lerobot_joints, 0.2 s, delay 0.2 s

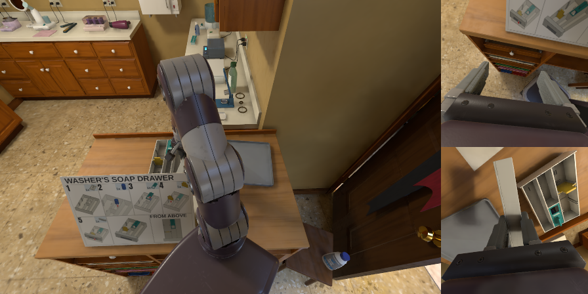R joints 34 14 22 116 6 18 36, 357 -377 158, 15 -6 -99, 96 26 13, 27. L joints 32 1 51 125 101 40 -5, 333 193 136, 47 -45 -75, -77 -63 -11, 94. Torso joints 780. Base. Head -57 51. Camera -17 -64 791, 35 -53 -77, -84 -55 0
{"right_j1.pos": 33.6, "right_j2.pos": 14.4, "right_j3.pos": 22.2, "right_j4.pos": 116.4, "right_j5.pos": 6.2, "right_j6.pos": 18.2, "right_j7.pos": 35.9, "right_grip.pos": 29, "left_j1.pos": 32.4, "left_j2.pos": 0.9, "left_j3.pos": 50.8, "left_j4.pos": 125.4, "left_j5.pos": 100.6, "left_j6.pos": 40.4, "left_j7.pos": -5.0, "left_grip.pos": 100, "t1.pos": 780.3, "forward.pos": 0.0, "left.pos": 0.0, "turn_left.pos": 0.0, "pan.pos": -56.7, "tilt.pos": 50.7}

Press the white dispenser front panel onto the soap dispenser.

{"right_j1.pos": 28.2, "right_j2.pos": 20.2, "right_j3.pos": 21.2, "right_j4.pos": 112.0, "right_j5.pos": 20.3, "right_j6.pos": 20.7, "right_j7.pos": 59.4, "right_grip.pos": 18, "left_j1.pos": 32.5, "left_j2.pos": 0.9, "left_j3.pos": 50.8, "left_j4.pos": 125.4, "left_j5.pos": 100.5, "left_j6.pos": 40.5, "left_j7.pos": -5.0, "left_grip.pos": 100, "t1.pos": 780.4, "forward.pos": 0.1, "left.pos": -0.1, "turn_left.pos": 0.0, "pan.pos": -56.7, "tilt.pos": 50.7}
